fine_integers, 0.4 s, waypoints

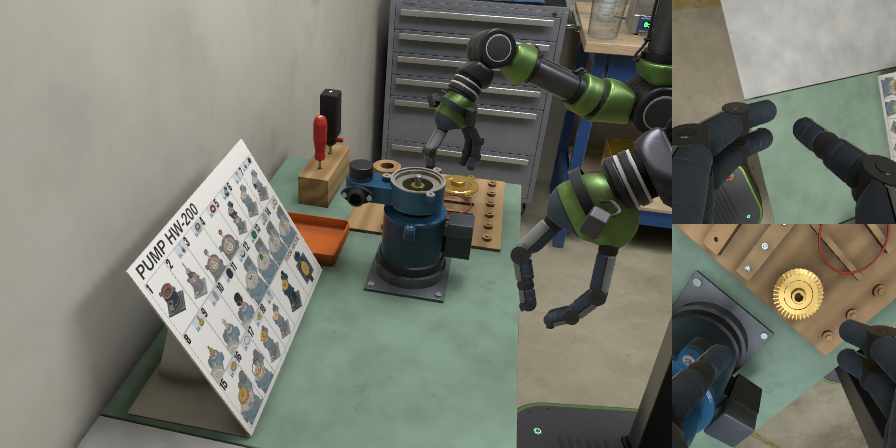R 442 -151 161, 0 0 -100, -78 -62 0, 78, tips 0 -48 146, 12 47 147, -12 47 147. L 399 457 293, 34 25 -91, 87 -45 20, 13, tips 0 15 145, 12 -14 147, -12 -15 147. Base. Camera 590 1042 740, 5 -85 -52, -100 -7 2
44230,-15122,16051,-28255,13678,19,7757,0,-4789,14576,1152,4696,14669,-1151,4660,14693,39919,45685,29316,-25613,-16287,-6705,1275,0,1530,14515,1151,-1402,14683,-1152,-1509,14700,0,0,0

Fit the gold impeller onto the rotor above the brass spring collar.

43122,-17056,5448,-27918,14426,4,7811,0,-4834,14589,1152,4725,14688,-1152,4693,14693,39914,45692,29311,-25607,-16281,-6708,1237,0,1456,14444,1151,-1423,14693,-1151,-1552,14688,-2,9,2
